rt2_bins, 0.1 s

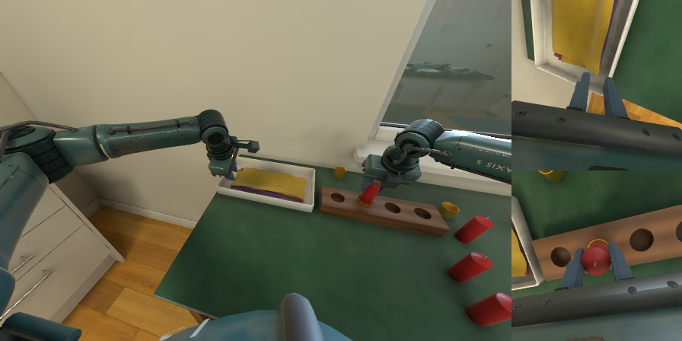R 565 -250 102, 31 -2 -95, -9 -100 -1, 34. L 546 174 109, 38 -4 -93, -92 7 -38, 21. Base. Camera 114 16 482, 77 15 -62, 19 -98 0

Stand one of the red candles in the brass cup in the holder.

0 128 128 127 128 128 128 189 128 128 128 128 128 128 206 128 128 128
